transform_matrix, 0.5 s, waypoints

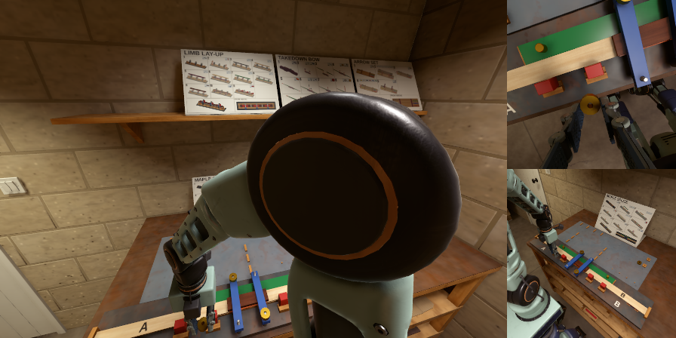R 295 191 122, 0 0 -100, -5 -100 0, 29. Base. Camera 10 115 691, 90 -21 -39, -23 -97 0
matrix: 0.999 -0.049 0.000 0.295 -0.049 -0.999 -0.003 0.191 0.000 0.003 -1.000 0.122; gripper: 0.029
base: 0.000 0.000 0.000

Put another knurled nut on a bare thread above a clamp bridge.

matrix: 0.999 -0.049 0.000 0.295 -0.049 -0.999 -0.001 0.190 0.000 0.001 -1.000 0.122; gripper: 0.018
base: -0.002 -0.056 0.000
